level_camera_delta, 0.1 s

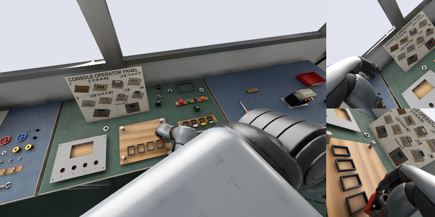R 0 641 220, 0 100 1, -76 -1 65, 35, tips 17 21 123, 26 72 125, 6 72 124, -13 42 57. L -528 248 31, 0 100 -1, 13 -1 -99, 96, tips 17 13 122, 29 -106 123, 6 -107 125, -18 -107 121. Base. Head -33 57. Camera 718, 0 84 54, 100 0 0

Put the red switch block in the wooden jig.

R491503488501534499486t502519496i499490498m500490497r500501499 L500500500t500500500i500500500m500500500r500500500 B500500500 E500500
